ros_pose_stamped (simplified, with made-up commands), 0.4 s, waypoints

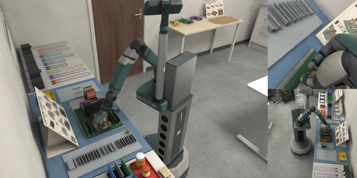R 123 549 49, 0 -1 -100, 14 99 -1, 7, tips 16 30 124, 16 62 125, 7 44 74. Base. Camera -745 1118 1064, 57 -59 -57, -72 -70 -1
pose: {position: {x: 0.1227, y: 0.5491, z: 0.0492}, orientation: {x: 0.070, y: 0.998, z: -0.003, w: 0.001}}
gripper: {position: 0.0074}
thumb: {thumb_x: 0.0158, thumb_y: 0.0304, thumb_z: 0.1245}
index: {index_x: 0.0155, index_y: 0.0619, index_z: 0.1251}
middle: {middle_x: 0.0066, middle_y: 0.0435, middle_z: 0.0740}
base: {forward: 0.0000, left: 0.0000, turn_left: 0.000}

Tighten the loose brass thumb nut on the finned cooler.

pose: {position: {x: 0.1406, y: 0.5416, z: 0.0479}, orientation: {x: 0.087, y: 0.996, z: -0.004, w: 0.001}}
gripper: {position: 0.0058}
thumb: {thumb_x: 0.0159, thumb_y: 0.0318, thumb_z: 0.1240}
index: {index_x: 0.0154, index_y: 0.0623, index_z: 0.1251}
base: {forward: -0.0001, left: 0.0000, turn_left: 0.001}
